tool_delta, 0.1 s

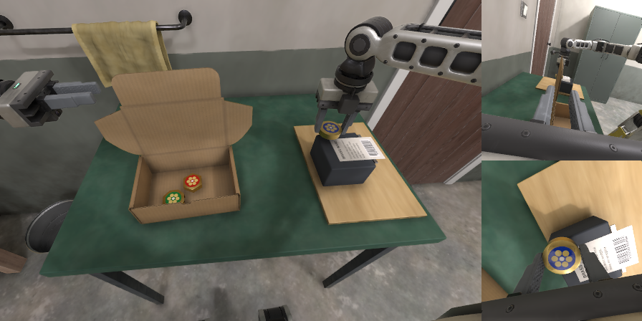R 228 363 414, 0 100 1, 99 0 -10, 54. L -282 226 354, 99 0 15, 15 0 -99, 24. Base. Head -8 50. Camera 482, 0 77 64, 100 0 0

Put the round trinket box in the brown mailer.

R473455500500499484479 L500500500 B500500500
